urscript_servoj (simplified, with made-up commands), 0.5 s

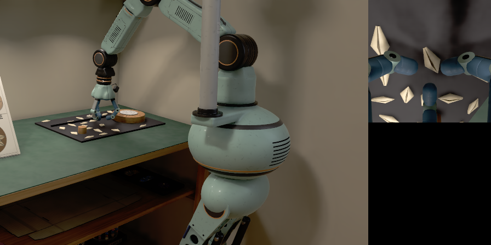R joints -7 53 89 -1 33 -156, 551 64 35, 2 0 -100, -96 29 -2, 30, tips 0 -23 133, 19 12 133, -20 11 133. Torso joints 314. Base. Camera -804 1252 518, 60 -76 -25, -77 -63 9
servoj([-0.1139, 0.9217, 1.5466, -0.0221, 0.5759, -2.7206])
rq_move(202)
set_thumb([0.000, -0.023, 0.133])
set_index([0.019, 0.012, 0.133])
set_middle([-0.020, 0.011, 0.133])
set_torso([0.314])
set_base([0.000, 0.000, 0.0000])

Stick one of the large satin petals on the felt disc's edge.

servoj([-0.1146, 0.9700, 1.5249, -0.0234, 0.5489, -2.7098])
rq_move(201)
set_middle([-0.019, 0.012, 0.133])
